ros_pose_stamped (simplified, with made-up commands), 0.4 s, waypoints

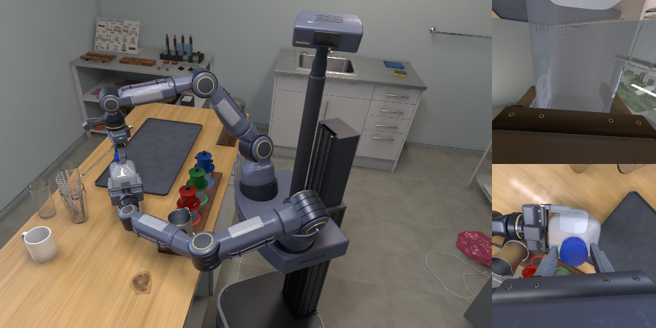R 573 -276 257, 0 0 -100, 16 -99 0, 53. L 573 -279 149, -2 -100 0, 100 -2 0, 89. Base. Camera 600 871 992, -35 -75 -57, -92 38 6
right_pose: {position: {x: 0.5726, y: -0.2757, z: 0.2571}, orientation: {x: 0.997, y: 0.082, z: -0.002, w: 0.002}}
right_gripper: {position: 0.0531}
left_pose: {position: {x: 0.5731, y: -0.2791, z: 0.1490}, orientation: {x: 0.507, y: 0.495, z: -0.503, w: 0.494}}
left_gripper: {position: 0.0890}
base: {forward: 0.0000, left: 0.0000, turn_left: 0.000}

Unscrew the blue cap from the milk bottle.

right_pose: {position: {x: 0.5727, y: -0.2758, z: 0.2567}, orientation: {x: 0.930, y: -0.368, z: -0.003, w: 0.000}}
left_pose: {position: {x: 0.5732, y: -0.2790, z: 0.1490}, orientation: {x: 0.506, y: 0.496, z: -0.504, w: 0.494}}
left_gripper: {position: 0.0860}
